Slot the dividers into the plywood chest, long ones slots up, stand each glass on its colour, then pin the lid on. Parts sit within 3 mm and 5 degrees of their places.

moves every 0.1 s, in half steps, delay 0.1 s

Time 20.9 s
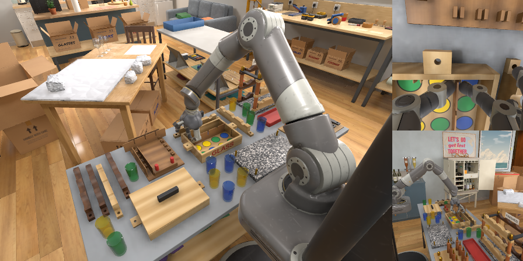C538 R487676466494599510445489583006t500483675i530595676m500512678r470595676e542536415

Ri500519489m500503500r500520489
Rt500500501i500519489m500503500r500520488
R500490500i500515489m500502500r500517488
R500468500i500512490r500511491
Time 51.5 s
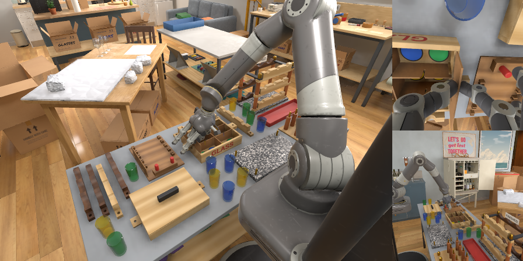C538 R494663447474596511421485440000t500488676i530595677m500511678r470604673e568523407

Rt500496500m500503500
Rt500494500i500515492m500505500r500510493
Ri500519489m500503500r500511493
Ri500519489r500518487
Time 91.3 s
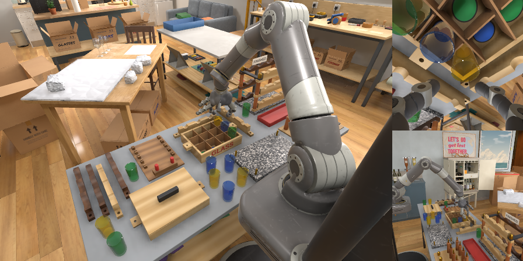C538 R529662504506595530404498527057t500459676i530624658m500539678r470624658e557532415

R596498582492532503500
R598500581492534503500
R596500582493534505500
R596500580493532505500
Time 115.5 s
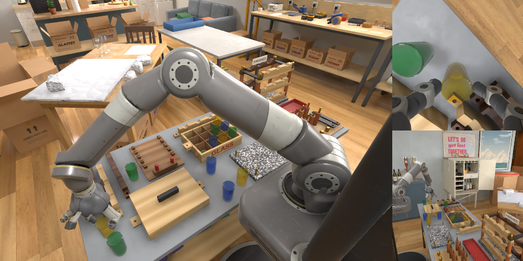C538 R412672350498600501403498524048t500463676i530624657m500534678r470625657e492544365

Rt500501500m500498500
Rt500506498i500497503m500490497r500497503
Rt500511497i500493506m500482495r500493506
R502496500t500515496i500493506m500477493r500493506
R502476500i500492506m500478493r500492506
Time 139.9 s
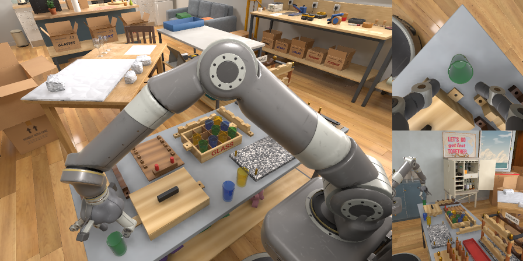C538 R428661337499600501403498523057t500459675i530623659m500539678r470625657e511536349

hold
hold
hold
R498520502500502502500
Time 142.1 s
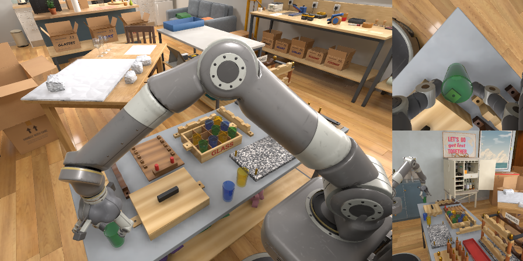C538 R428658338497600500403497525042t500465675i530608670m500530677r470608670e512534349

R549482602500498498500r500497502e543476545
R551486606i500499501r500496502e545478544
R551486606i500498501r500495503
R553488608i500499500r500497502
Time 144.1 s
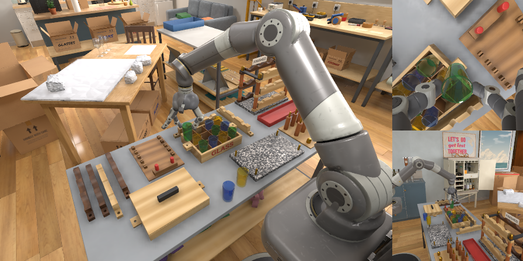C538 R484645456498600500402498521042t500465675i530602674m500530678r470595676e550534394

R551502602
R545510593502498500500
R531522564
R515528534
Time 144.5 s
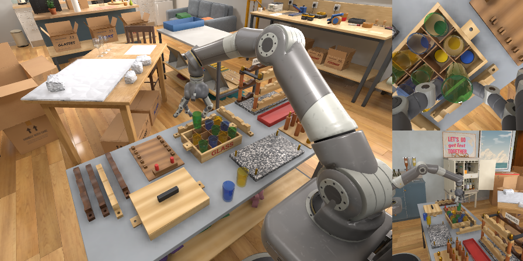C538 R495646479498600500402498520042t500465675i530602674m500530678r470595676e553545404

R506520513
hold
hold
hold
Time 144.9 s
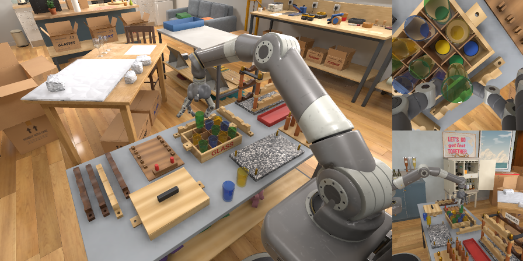C538 R497650484498600501402498520042t500465675i530602674m500530678r470595676e553550407

hold
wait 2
R498498498
hold
hold
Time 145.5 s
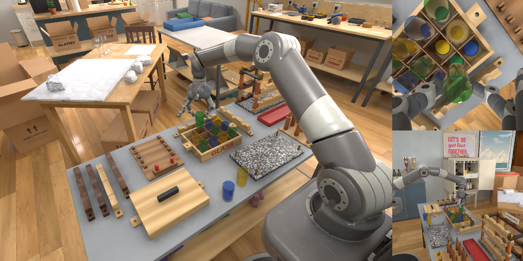C538 R497650483498600501402498520042t500465675i530602674m500530678r470595676e553549406

hold
R502526500498500500500
R504554499
R504574499
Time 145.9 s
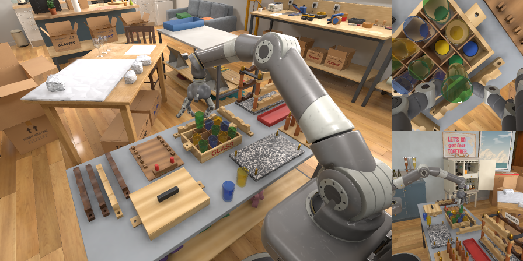C538 R497652483498600501402498520042t500465675i530602674m500530678r470595676e553551407

R502576498
R500558498
R498534500t500511498i500505497m500484496r500499500
R500514500t500504499i500502499m500494499r500499500
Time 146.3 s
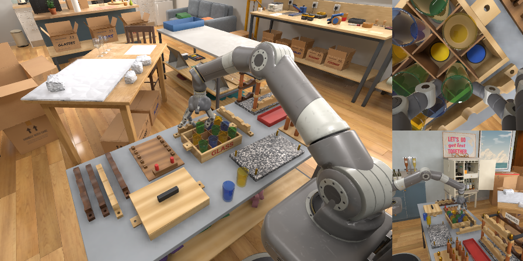C538 R498668483498600500402498520042t500465675i530602674m500530678r470595676e552557410

R500504500t500499500i500501500m500501500r500501500
R500500500t500498500i500499501m500502500r500501500
Rt500497500m500503500
Rt500496500m500504500
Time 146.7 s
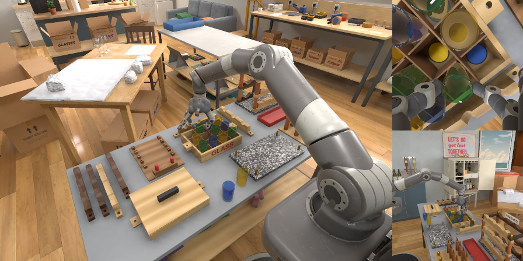C538 R498670483498600500402498520046t500464675i530603673m500533678r470596676e552558411

Rt500494500i500509494m500506500r500514492
Rt500496500i500511492r500521487
Rt500498500i500517487m500503500r500521487
R502496500i500512491r500516489
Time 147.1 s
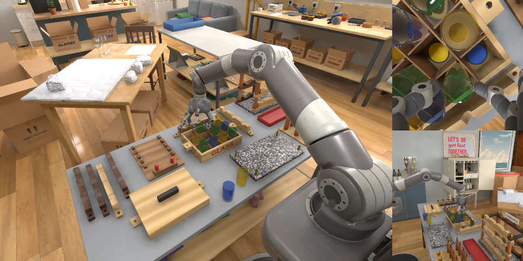C538 R498670483498600500402498520056t500459675i530606671m500538678r470606671e552558411

R503476495r500510492
R508456485i500508494
R526456454498502500500r500503497
R544470425i500511491r500504496
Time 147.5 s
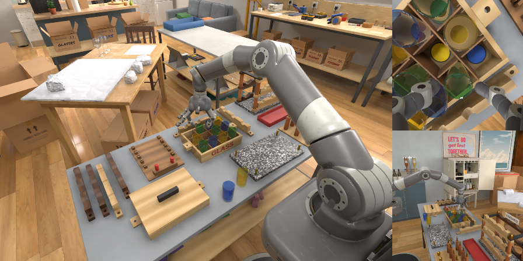C538 R498665482498600501402498520057t500459675i530615666m500539678r470621660e553554409

R556484405i500505496
R558492395500502500500i500505496
R560496391i500503497r500503497
R563498388
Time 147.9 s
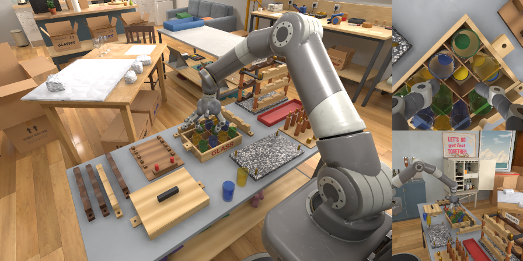C538 R510661462497600501402497521057t500459675i530622660m500539678r470621660e562534399

R563502388498502498500
R563502388r500503497
R563502388
R563502386498502500500r500503497
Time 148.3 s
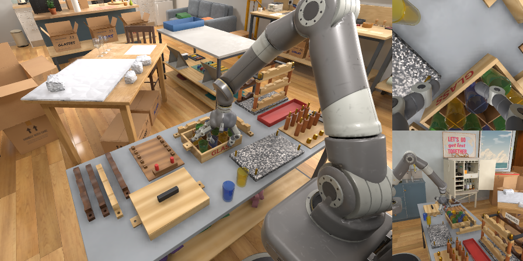C538 R524660437497600501403497523057t500459675i530624657m500539678r470620662e570520384

R561502390r500503497
R560500395r500503497
R549500414496502499500r500503497
R532502441
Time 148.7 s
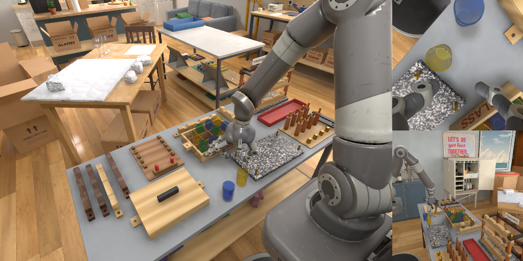C538 R538661413497600501403497524057t500459675i530624657m500539678r470617663e575510369

R516502471498500498500
hold
Rr500506495
hold
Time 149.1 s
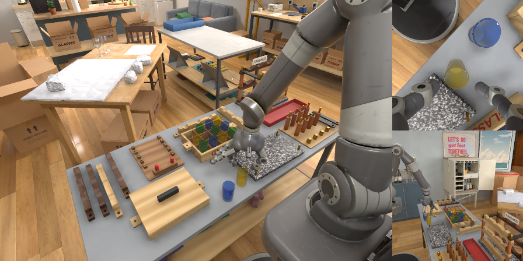C538 R542661405497600501403497524057t500459675i530624657m500539678r470616665e577507364

R500504500
R500520500r500505496
R500540500r500505496
R500548502r500505496
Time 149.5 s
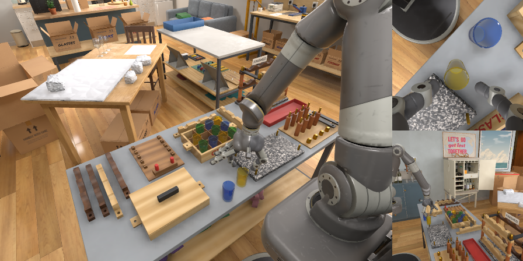C538 R542663405498600500403498524057t500459675i530624657m500539678r470619662e576508366

R500544500t500503500m500497500r500504496e486522542
R500526500t500504500m500495500e492514527
R500510500e495506509
Rt500504500m500495500e498502500
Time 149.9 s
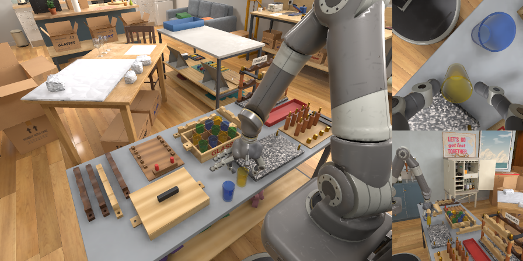C538 R542672405498600500403498524053t500460675i530624657m500537678r470623658e573513375

Rt500504500m500495500
Rt500504500m500495500
Rt500500501m500499500
Rt500504499i500498502m500492498r500498502
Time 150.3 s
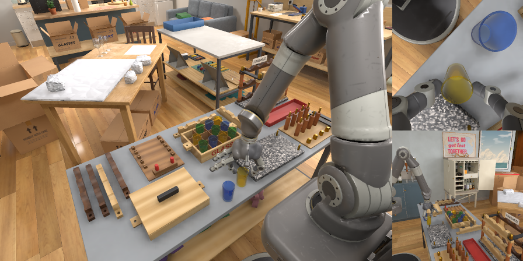C538 R542672405498600500403498524045t500464676i530624657m500532678r470624657e573513375

Rt500510497i500493506m500484495r500493506
R502498500t500515496m500478493
R502478500i500492506r500492506
R500454500t500515496i500492506m500478493r500492506
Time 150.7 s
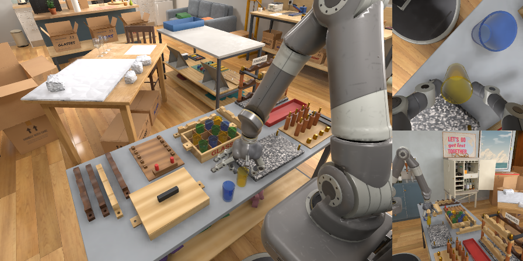C538 R542671405498600500403498524042t500465675i530619662m500530678r470619662e573513375

R495432509i500492506r500492506
R487420522i500492505r500492505
R471434551i500492505r500492505
R454456579500498498500i500492505r500492505
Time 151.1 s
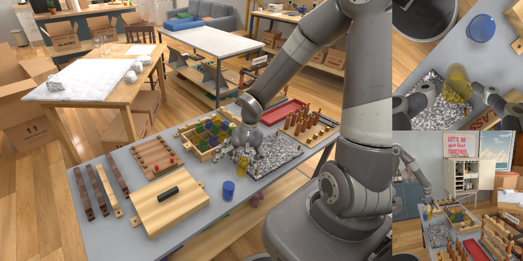C538 R540656408498600501403497524042t500465675i530609669m500530678r470609669e578507364

R447470598i500492505r500492505
R444476603500498500500i500492504r500492505
R444476603
R444476603500498502500
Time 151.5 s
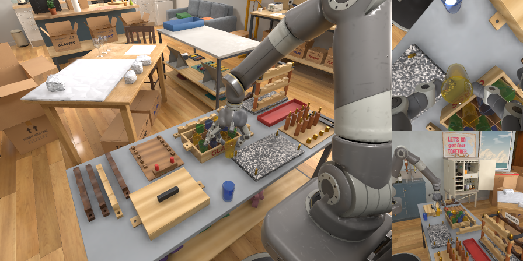C538 R528649430498600500403499523042t500465675i530599674m500530678r470600674e575511372

R444480603i500496502r500499500
R444486603502498500500
R443492601
R445496599502498502500r500498501
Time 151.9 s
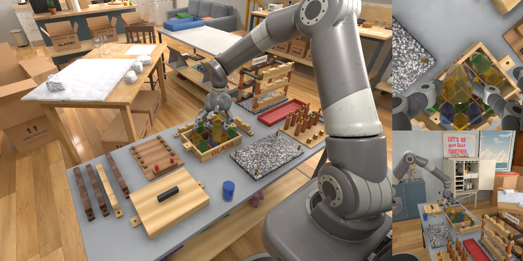C538 R516646453499600499402499522042t500465675i530595676m500530678r470598675e569521386

R457504583502498502500
R468510561
R479520535
R490530518
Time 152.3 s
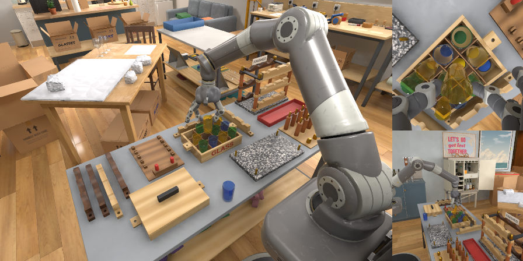C538 R507647469498600499402498521042t500465675i530595677m500530678r470596676e562534398

R497522506
hold
hold
hold
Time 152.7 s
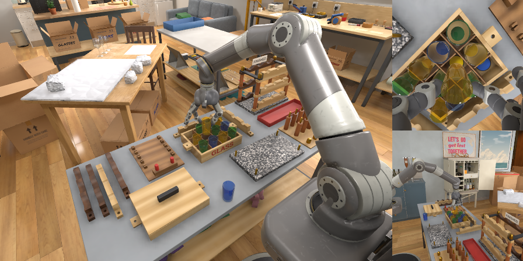C538 R506651470498600500402498521042t500465675i530594677m500530678r470596676e561537401

R502500500
hold
R502500500
hold
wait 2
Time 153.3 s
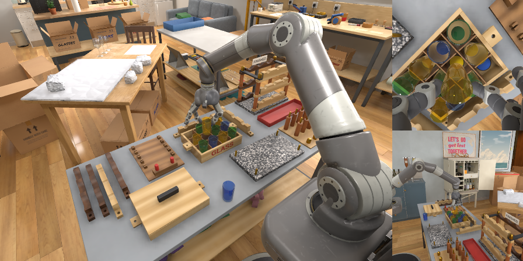C538 R506651470498600500402498521042t500465675i530594677m500530678r470596676e561537400

R500524498
R500552498e499522518
R498570500e497532525
R500574500
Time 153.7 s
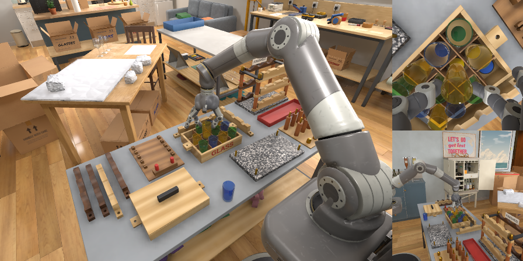C538 R506659470498600500402498521042t500465675i530594677m500530678r470596676e561539402

R500556498
R500532500t500511498m500484496r500499500
R500512500t500504499m500494499r500499500
R500504500t500499500m500501500r500501500
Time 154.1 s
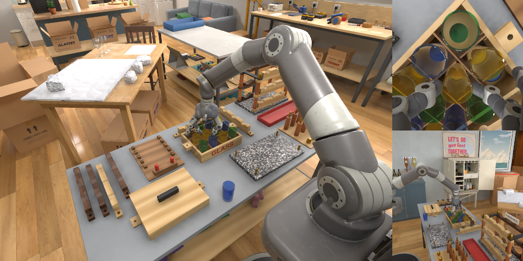C538 R506670470498600500402498521043t500465675i530594677m500531678r470595676e559546406

Rt500498500m500502500r500501500
Rt500497500m500503500
Rt500496500m500503500
Rt500494500i500515492m500506500r500514492
Ri500520488r500521487
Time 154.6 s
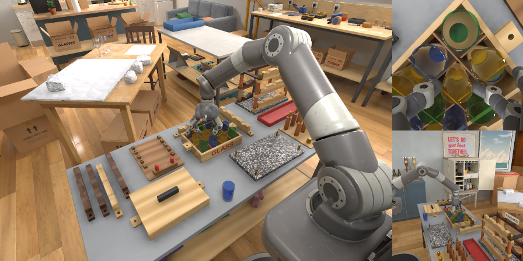C538 R506670470498600500402498521049t500462675i530594677m500534678r470596676e559546406

Rt500498500i500521487r500520487
Ri500516489r500515489
Ri500512491r500510492
Ri500507494r500507494
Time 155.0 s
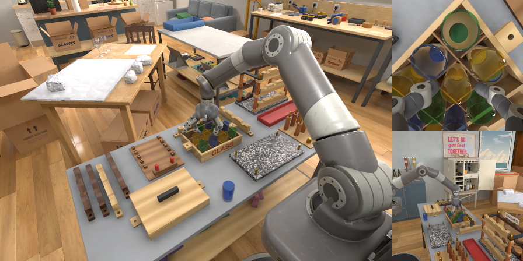C538 R506670470498600500402498521058t500458675i530617663m500539678r470617663e559546406

R498498500i500503497
Ri500503497r500502498
R500500500i500505496
hold
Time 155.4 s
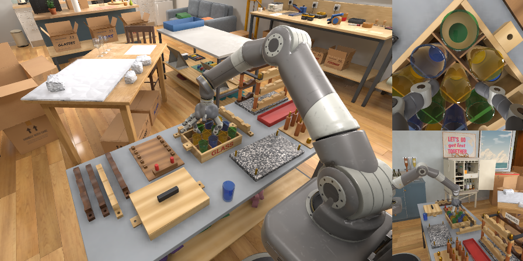C538 R506670470498600500402498521058t500458675i530621660m500539678r470624658e559546406

Ri500503497
R500488500
R500466498
R503456490
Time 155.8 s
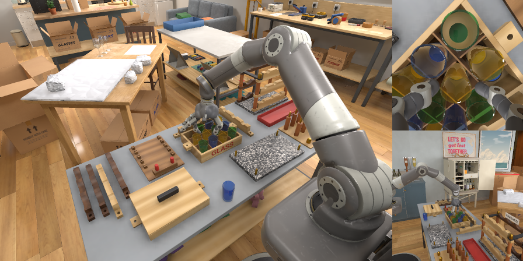C538 R506669470498600500402498520058t500458675i530625657m500539678r470624657e559545406

R507462475
R511476448
R517488419
R524496398
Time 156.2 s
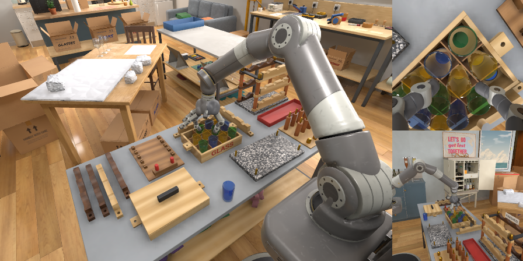C538 R507661464498600500402498521058t500458675i530625657m500539678r470624657e562537401

R527500389500502500500
R527502389
R527502387
R527502387
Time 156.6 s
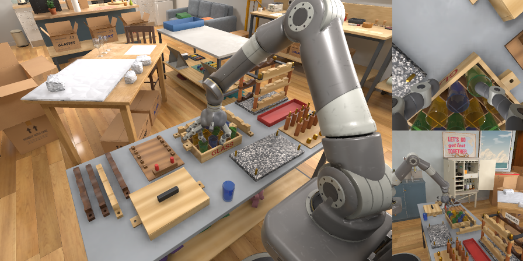C538 R513661440497600501402497521058t500458675i530625657m500539678r470624657e565524389

R527500387498502498500
R526500385
R524502386
R525502389
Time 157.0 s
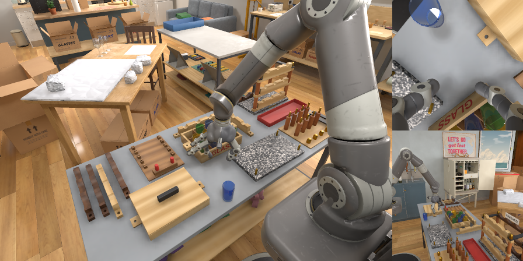C538 R519661415498600501403498522058t500458675i530625657m500539678r470624657e567514375

R526502393498502500500
R522502408
R517500433
R509500462
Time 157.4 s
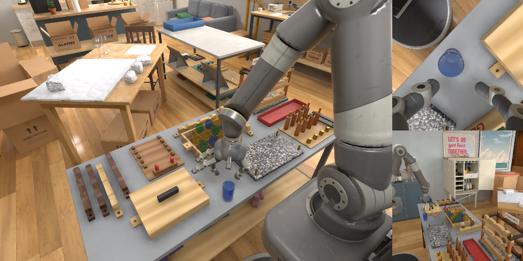C538 R524662392498600501403497523058t500458675i530625657m500539678r470624657e568508362

R504502485
hold
hold
hold
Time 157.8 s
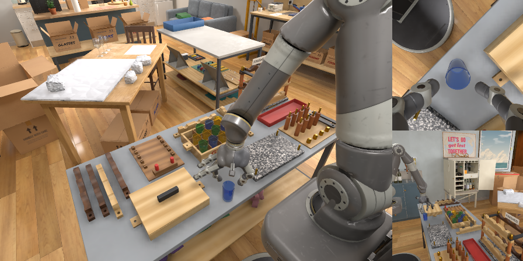C538 R526662386498600501403498523058t500458675i530625657m500539678r470624657e568506359

R496520503500502500500
R496540503
R496544501
R498538500500500500500t500503501m500496500
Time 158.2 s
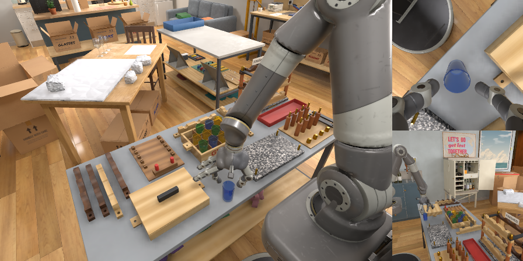C538 R525666387498600501403498524058t500458675i530625657m500539678r470624657e565509364

R500522500t500504501m500495500
R500508500t500504500m500495500
Rt500505500m500495500
Rt500505500m500495500
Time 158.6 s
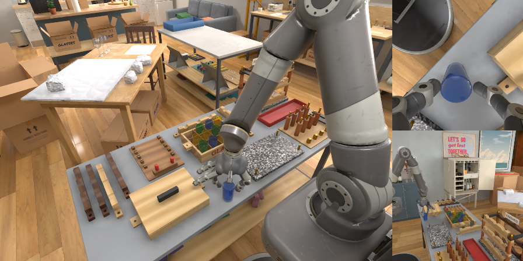C538 R525672387498600500403498524051t500461676i530625657m500535678r470624657e561512368

Rt500505500m500495500
Rt500501500m500499500
Rt500505499i500497502m500491498r500498502
Rt500510497i500493506m500483495r500494505
R500496500t500515496i500493506m500477493r500493506
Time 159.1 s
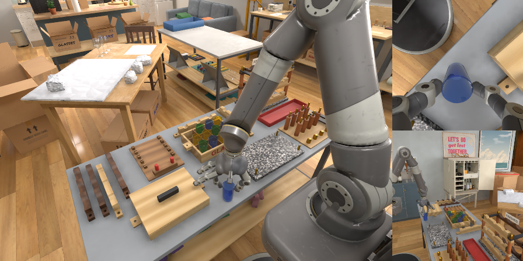C538 R525672387498600501403498524044t500464676i530623658m500531678r470623658e561512368

R500474500i500492506r500492506
R500448502t500516496i500492506m500478493r500492506
R494428515i500492506r500492506
R484420532i500492505r500492505
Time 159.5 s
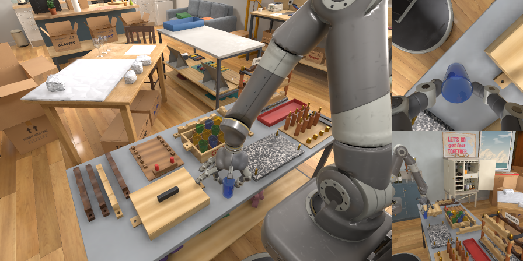C538 R525664387498600501403498524042t500465676i530614665m500530678r470614665e565509363

R469438567i500492505r500492505
R457462595498498498500i500492505r500492505e502518544
R449476612i500492505r500492505
R448478616i500492504r500492504
